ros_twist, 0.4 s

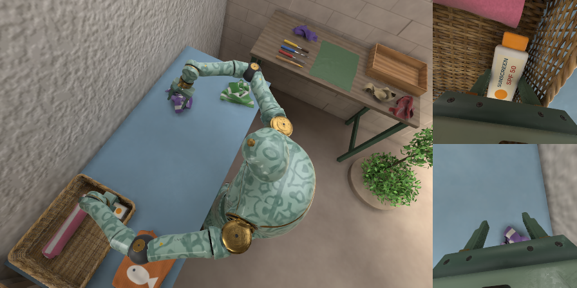R 601 -242 220, 23 37 -90, 97 0 25, 72. L 622 346 48, 0 -7 -100, 0 -100 7, 58. Base. Camera 219 326 1148, 9 -43 -90, -90 -43 12

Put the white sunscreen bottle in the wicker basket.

right_twist: {linear: {x: 0.000, y: 0.000, z: 0.000}, angular: {x: 0.00, y: 0.00, z: 0.00}}
right_gripper: {position: 0.072}
left_twist: {linear: {x: -0.003, y: 0.000, z: -0.027}, angular: {x: 0.03, y: -0.01, z: 0.00}}
left_gripper: {position: 0.053}
cmd_vel: {linear: {x: 0.000, y: 0.000}, angular: {z: 0.000}}
